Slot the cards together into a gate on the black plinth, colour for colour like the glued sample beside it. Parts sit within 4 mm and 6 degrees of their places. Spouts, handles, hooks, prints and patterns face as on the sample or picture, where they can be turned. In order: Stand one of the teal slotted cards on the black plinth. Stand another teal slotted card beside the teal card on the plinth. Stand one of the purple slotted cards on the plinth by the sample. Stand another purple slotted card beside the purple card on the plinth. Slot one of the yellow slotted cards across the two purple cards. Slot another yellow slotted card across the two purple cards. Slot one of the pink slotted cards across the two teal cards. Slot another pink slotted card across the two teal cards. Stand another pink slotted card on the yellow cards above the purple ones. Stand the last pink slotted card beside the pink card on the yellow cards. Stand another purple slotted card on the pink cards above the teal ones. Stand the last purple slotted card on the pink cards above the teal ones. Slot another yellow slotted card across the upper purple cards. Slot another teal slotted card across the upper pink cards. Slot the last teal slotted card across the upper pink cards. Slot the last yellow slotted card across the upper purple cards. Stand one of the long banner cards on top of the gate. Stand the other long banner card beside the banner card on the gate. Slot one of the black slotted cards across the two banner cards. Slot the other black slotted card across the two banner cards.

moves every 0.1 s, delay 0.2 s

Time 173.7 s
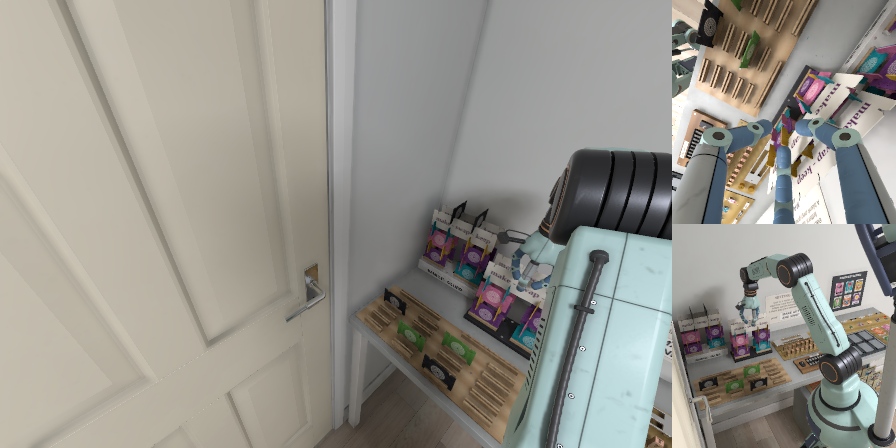C533 R616625375498600502575501566031t500476646i520512647m480511646e567532310

R459525478
R460525478500500499500
R459526478
R459527479501500499500
R460528479
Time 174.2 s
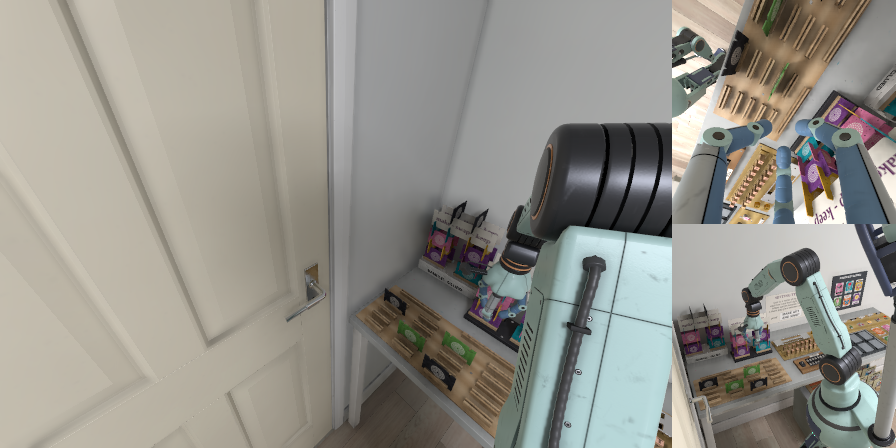C533 R594638363501600502575498566031t500476646i520512647m480511646e555524303

R462529479500500499500
R464530480500500499500
R470530484
R479528489500500500500
R489521494
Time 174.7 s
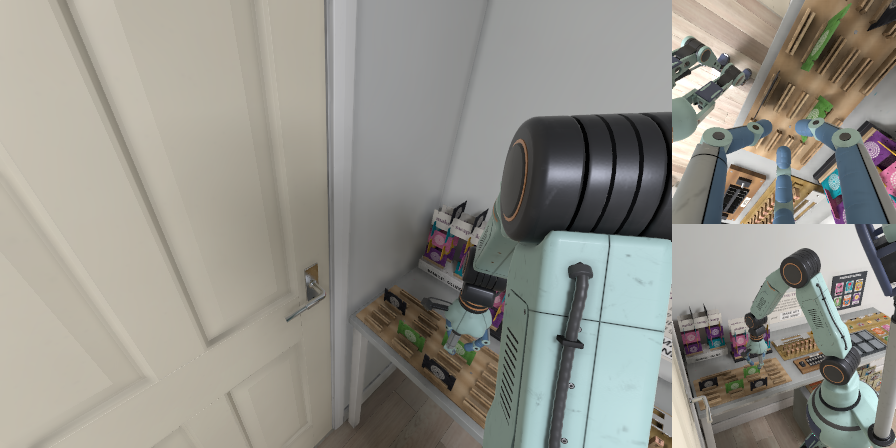C533 R572654352503600503575495566031t500476646i520512647m480511646e547523302

R497514498
R500507500
hold
hold
hold
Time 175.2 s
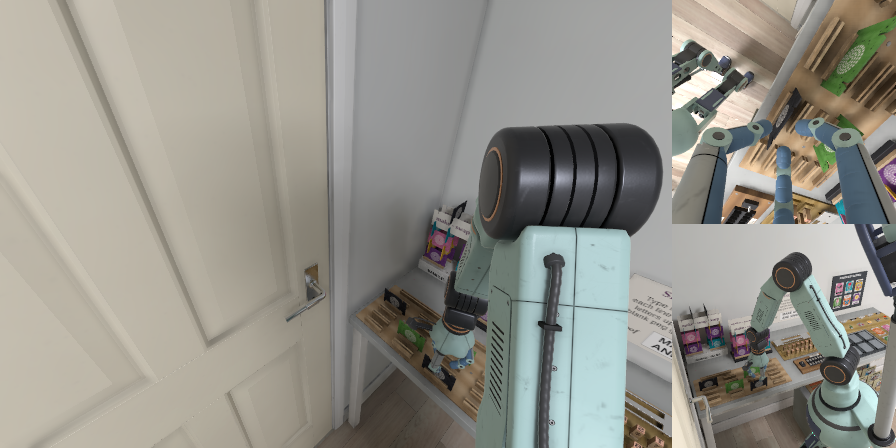C533 R566665349504600503575495566031t500476646i520512647m480511646e546526307

R500504501t500504500i495497500m504498500
R500510501
R500513501t500504500i495497500m504498500
R500513501t500504500i495497499m504498500
R500510500t500504500i495497500m504498500
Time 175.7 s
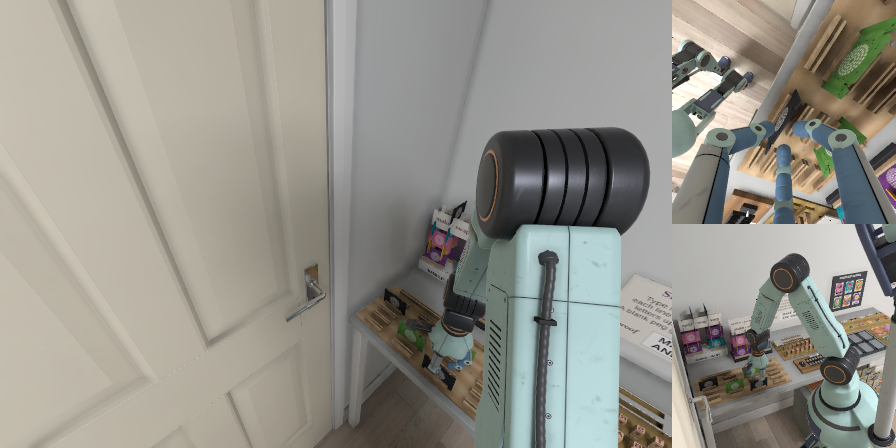C533 R566667349503600503575495566024t500479646i517510647m483510646e547527309

R500507500t500504500i495497500m504498500
Rt500504500i496498500m504498500
Rt500504500i495497500m504498500
Rt500504500i495497500m504497500
Rt500504500i495497500m504497500
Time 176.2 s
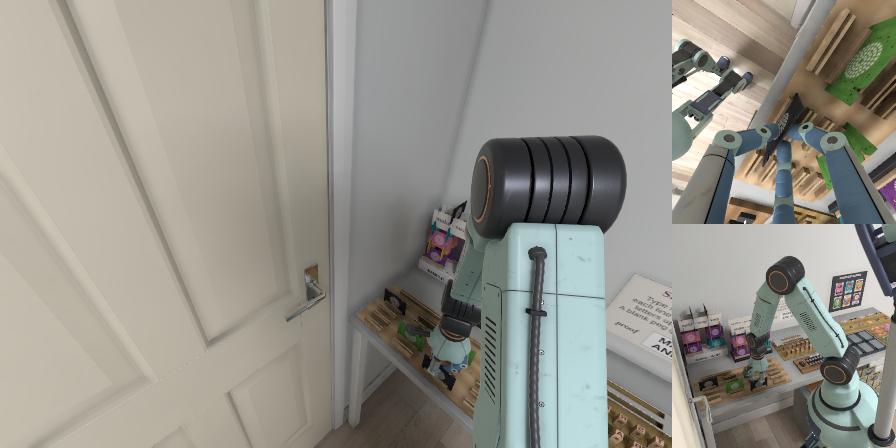C533 R566671349503600503575495566011t500486646i510506647m488507647e548530313

R500496500t500504500i495497499m504497500
R500490500t500499500i499499499m505498500
R501479500500498500500t500501499i497498498m502499499
R503469502500496500500t500511494i486491491m513493491
R511461508500489500500t500521488i474485480m523487481
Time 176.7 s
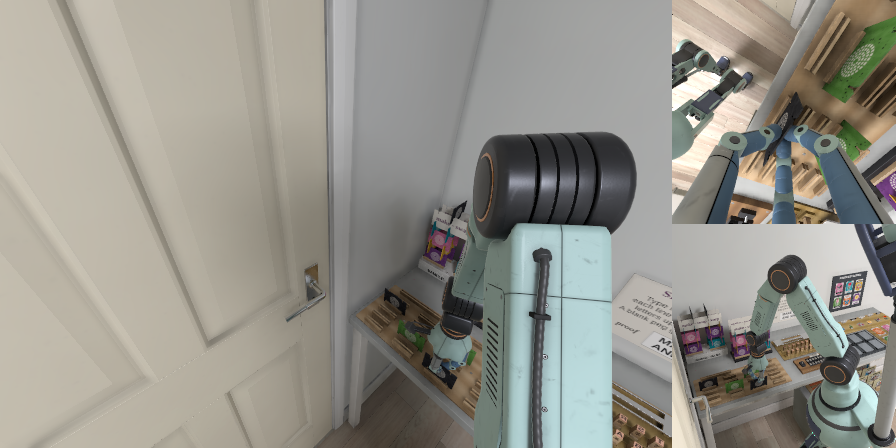C533 R566668349503600503574495567003t500488647i507504647m492504648e547529312

R519458514499482500500t500526484i468482471m530483473
R525459519499477500500t500525484
R529462521499474500500t500524484
R531464523499474500500
R532466524499474500500
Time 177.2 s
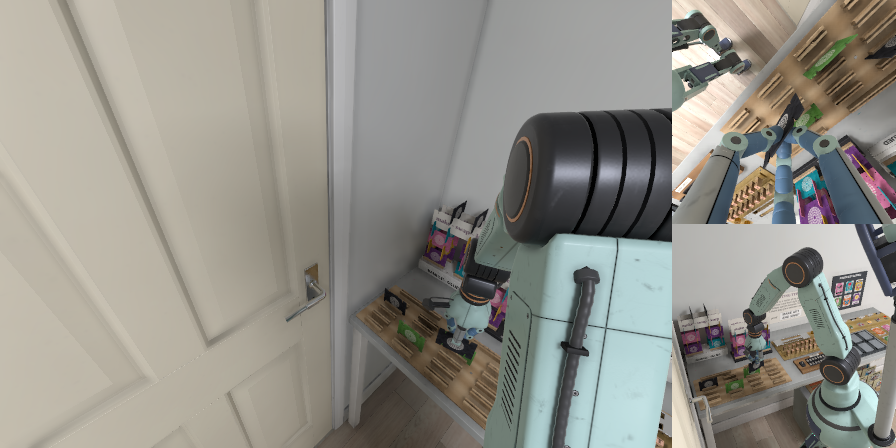C533 R575646356502600504551496586000t500491646i504503646m494503646e547522299

R533468524499473499500
R533469524499473499500
R534469525499474500500
R535470525499474500500
R534471525499474499500
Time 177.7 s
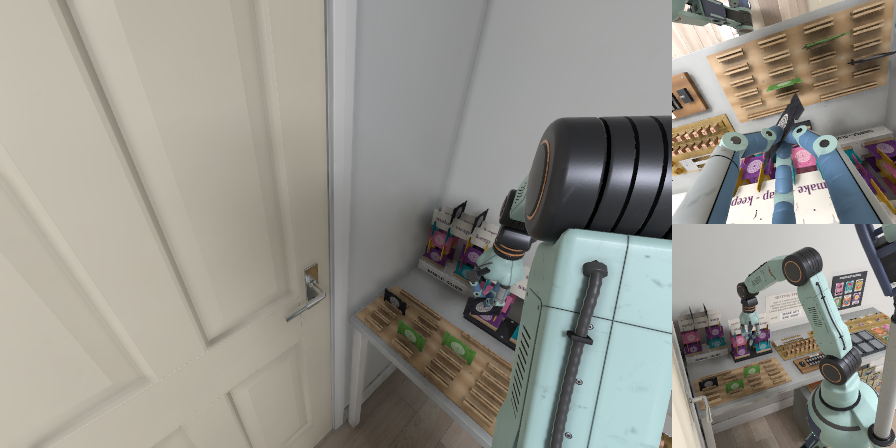C533 R594628369501600502502498600000t500491646i504503646m494503646e553523301

R534470526499474499500
R535470526499474499500
R536472526499474500500
R533479524500477500500
R530485523500481500500
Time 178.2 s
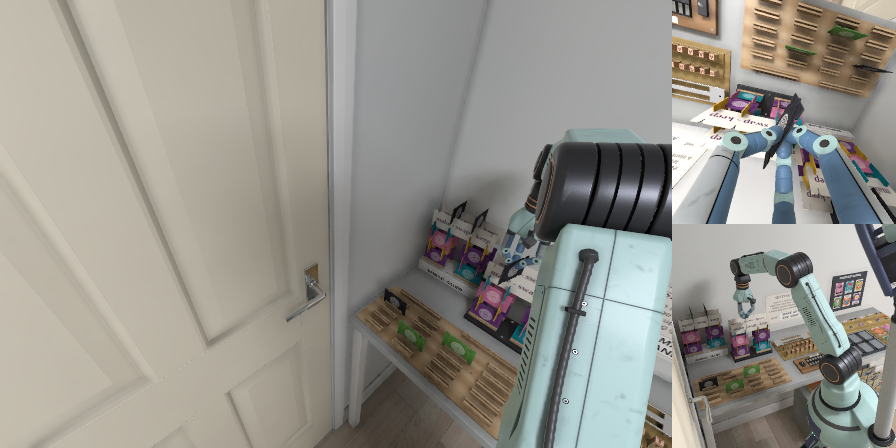C533 R615609384500600499450501587000t500491646i504503646m494503646e566533313

R523499518500488499500
R516511513500494499500
R508517506
R503517502
R500512500501500500500
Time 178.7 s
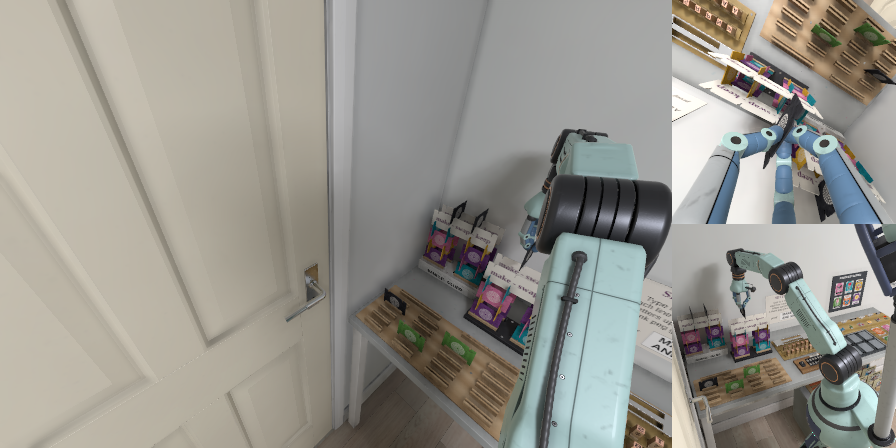C533 R626609392501600499433501575000t500491646i504503646m494503646e575543320

R499507500
hold
hold
hold
R500502500
R499503501501501502500
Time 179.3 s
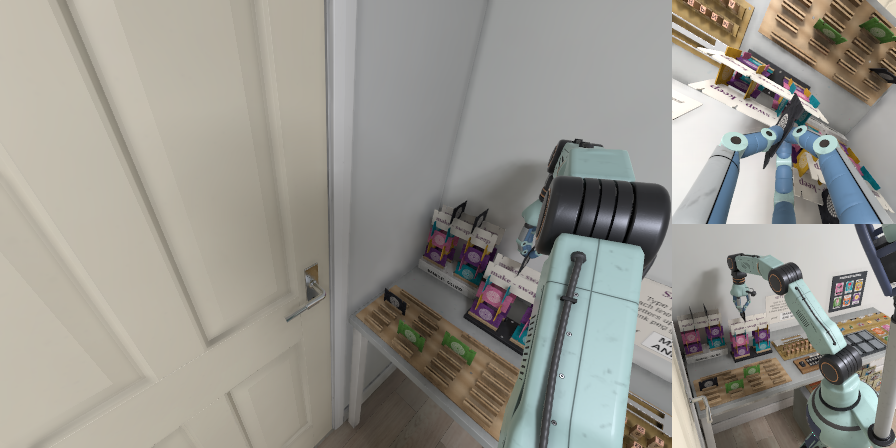C533 R626613392501600500433501575000t500491646i504503646m494503646e576544321

R499504501501502503500
R500505500
R500506500
R500506500
R500505500
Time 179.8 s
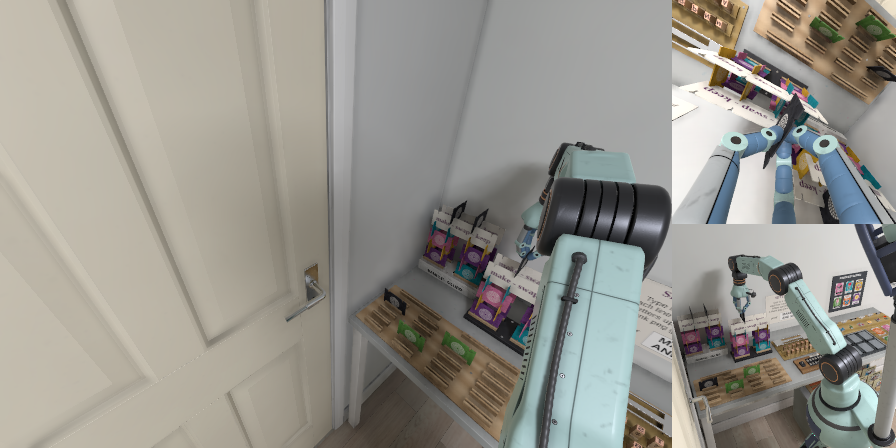C533 R626615392498600501435498576000t500491646i504503646m494503646e576545321

R500504500
R500504500
R500504500
R500504500
R499505501499500499500
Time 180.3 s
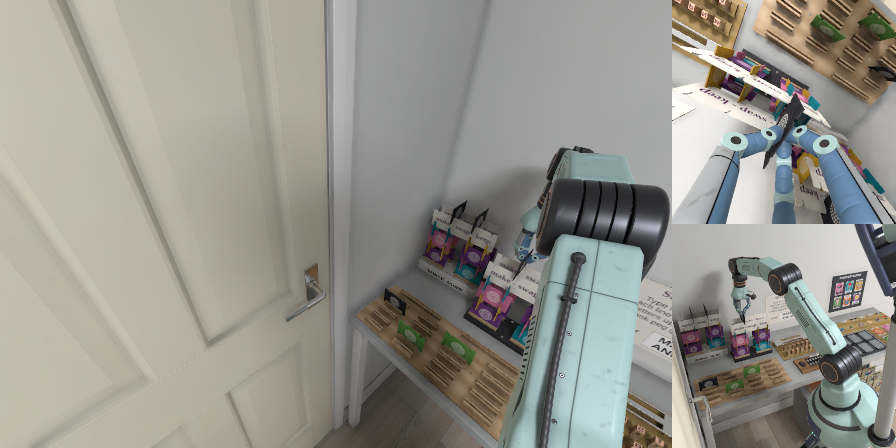C533 R626618392498600501435498576000t500491646i504503646m494503646e576545322

R499505501498500498500
R499505501497500498500
R498504500
R499502500499500499500
hold
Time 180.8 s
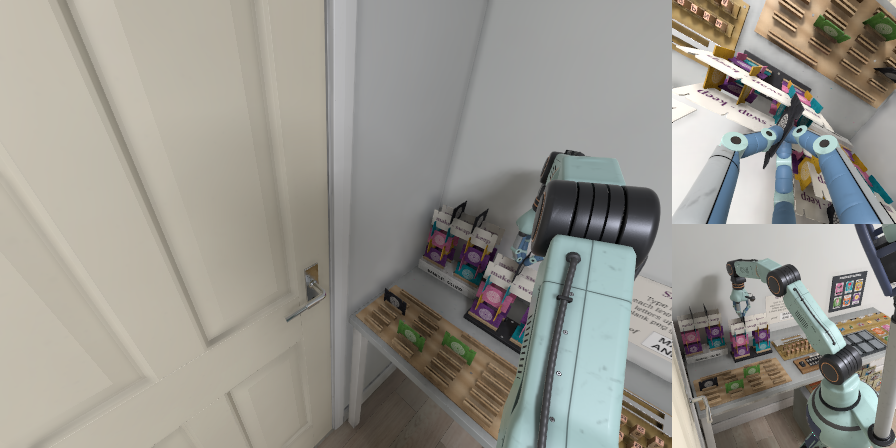C533 R625620393500600498435502576000t500491646i504503646m494503646e576546323

hold
Rt500518489i476486480m523487482
R500499500t500506497i491495495m508495495
R500498500t500499500i501500500m499500500
R500498500t500497500i503501500m497501500
R500497500t500496499i504502499m496502499
R500493500t500486500i514508500m488507500
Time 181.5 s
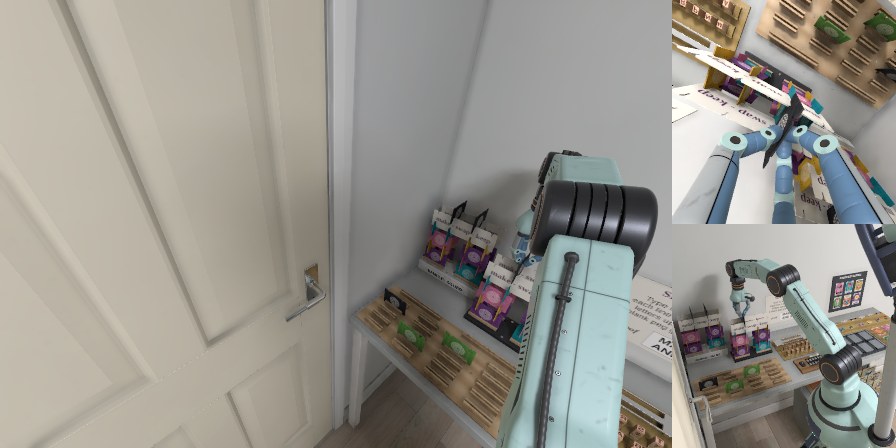C533 R625620393501600497435503576000t500490646i505504647m493504646e576546323

R500485500t500485500i514508500
R499479500t500492500
R492482501500502500500t500499500i505502500
R483489503500505501500
R473504505501511502500
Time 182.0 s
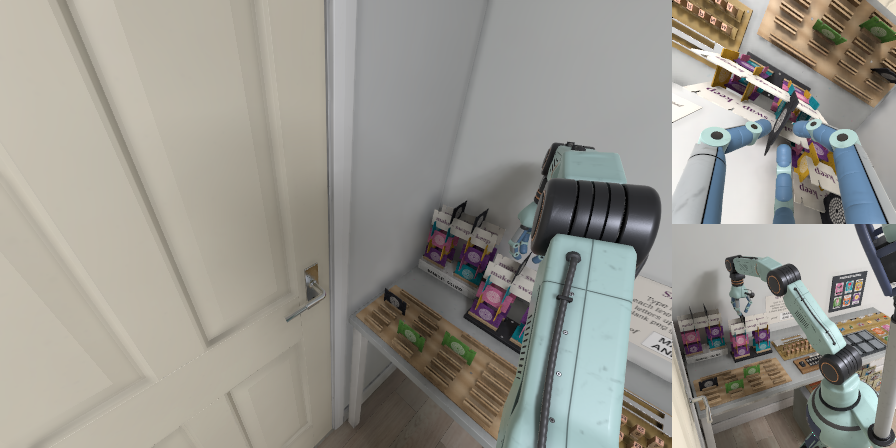C533 R625614392501600497435503576030t500474646i519511646m482510646e575545322

R465517507501518502500
R460525507501523503500
R457528508502527503500
R457530508502528503500
R457529507502528504500
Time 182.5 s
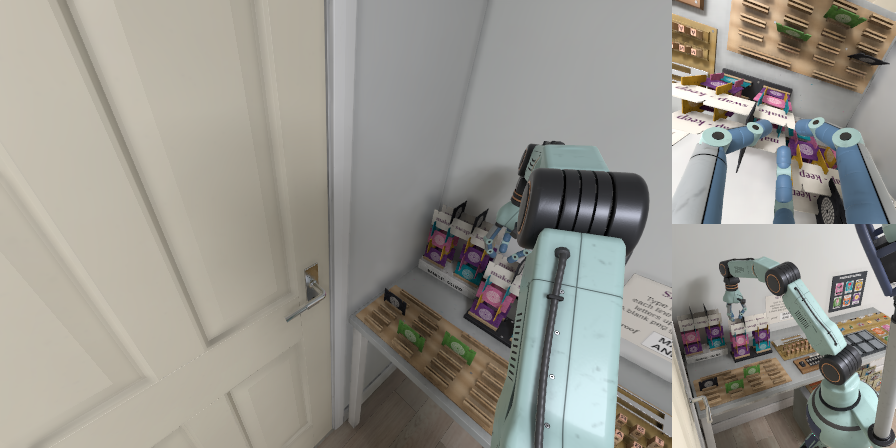C533 R607620396497600500462499592031t500476646i520511646m480511646e566540322

R457530507502528504500
R456530508502528504500
R457529508502528503500
R457529508502528503500
R457529507502528504500
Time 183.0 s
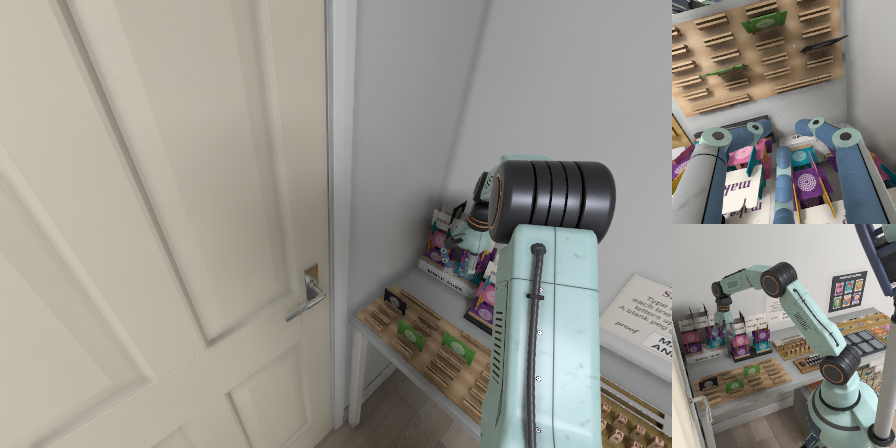C533 R583636401492600506515495599031t500476646i520511646m480511646e556539323

R456530507502529504500
R457529508502528503500
R458529508502526503500
R464530507502519503500
R473528505501512502500
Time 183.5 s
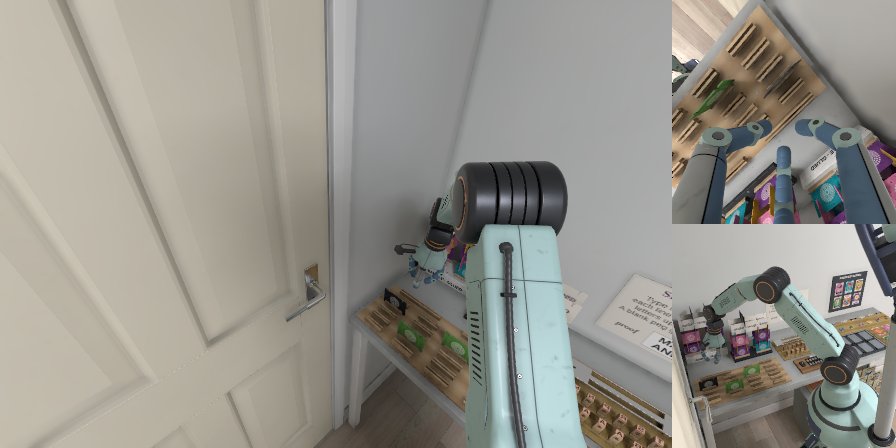C533 R561651405492599513559494581031t500476646i520511646m480511646e548541326

R486521502
R496515500
R500507500
hold
hold
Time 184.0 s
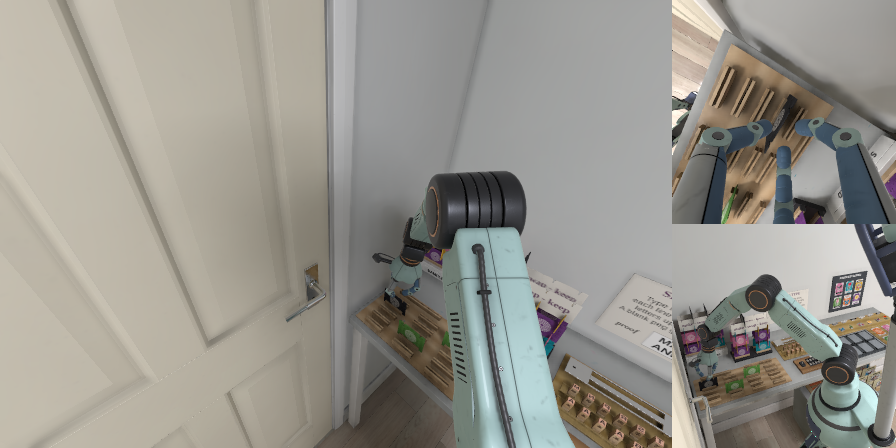C533 R549664407492598516574495567031t500476646i520511646m480511646e543546331

R500505500t500504500i496498500m504498500
R500510500501500500500
R500513501t500504500i496498500
R500512501t500504500i496498500m504498500
R500510500t500504500i496498500m504498500
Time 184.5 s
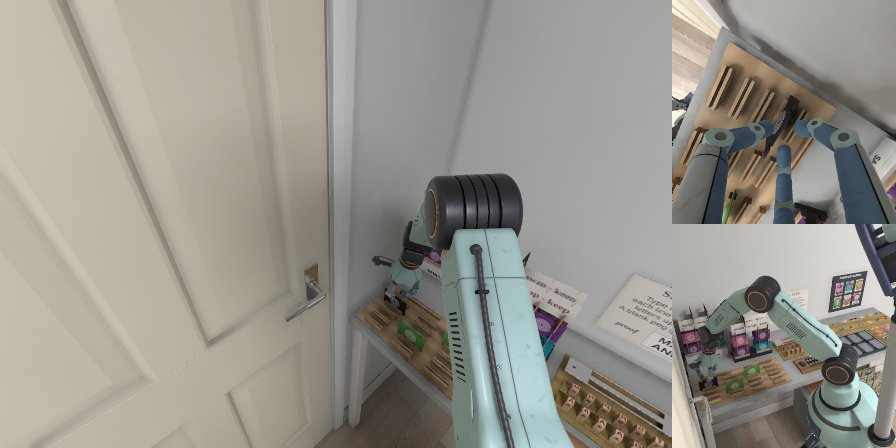C533 R549667407492598517574494567025t500479646i518510646m483510646e543548332

R500507500t500504500i496498500m504498500
Rt500504500i496498500m504498500
Rt500504500i496498500m504498500
Rt500504500i496498500m504497500
Rt500504500i496497500m504497500
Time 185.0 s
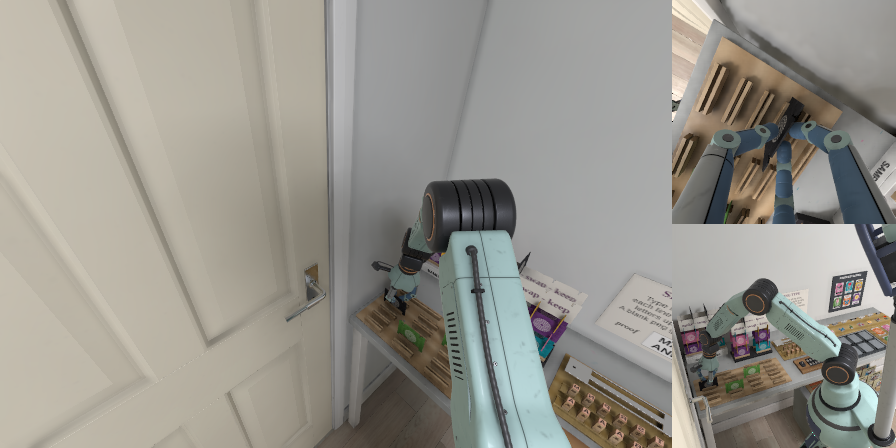C533 R549671407492598517574494567013t500485646i513507647m488507646e543550334

R500496500t500504501i496497500m504497500
R500490500t500502501i495497500m505497500
R501479499t500499500i495497500m501500500
R502468499500498500500t500510494i488493492m512493492
R508457497499493501500t500521487i478487481m523486481
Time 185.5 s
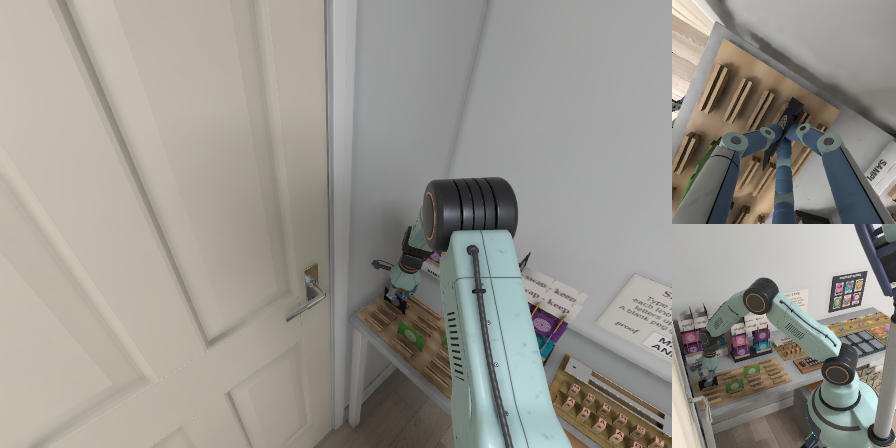C533 R549668407492598517574494567003t500489648i508505648m493504648e543547332

R515452495499487500500t500527482i471483471m530482472
R522453493499482500500t500525483i472483473m529483473
R527455492499479500500t500524484
R532458491499479500500
R536460489499479500500
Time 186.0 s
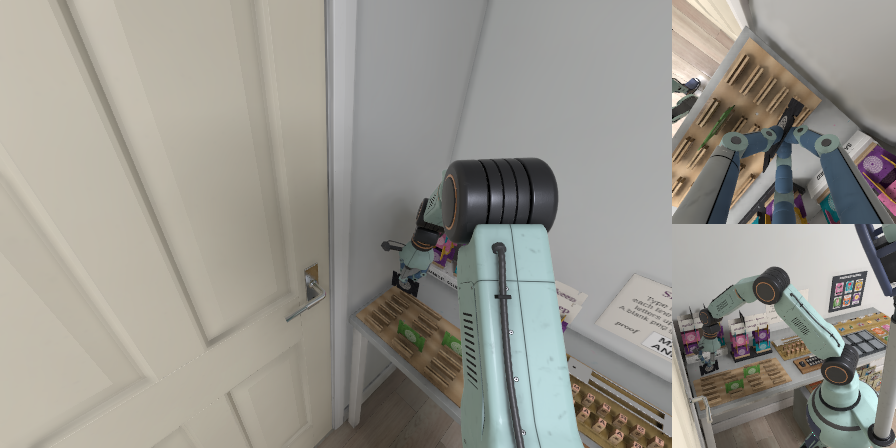C533 R557644405489598514558495582000t500491646i505503645m495503645e548537322

R539463488498479500500
R540466488498479500500
R541467488499478500500
R542469487499478499500
R543471487499479499500
